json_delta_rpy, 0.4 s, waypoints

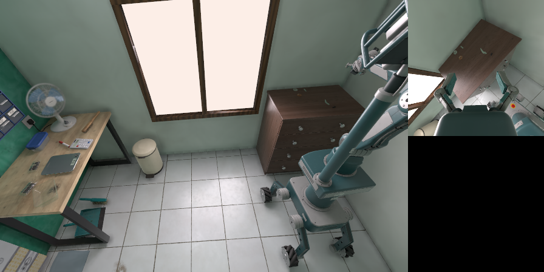R 394 -149 478, 65 -44 -62, -71 -64 -29, 70. Base. Camera -513 810 1021, 70 -4 -71, -12 -99 -6

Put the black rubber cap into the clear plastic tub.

{"arm": {"position": {"x": 6.8, "y": -11.2, "z": -14.5}, "rotation": {"roll": -3.6, "pitch": 1.0, "yaw": 1.0}, "grip": 0.90}}
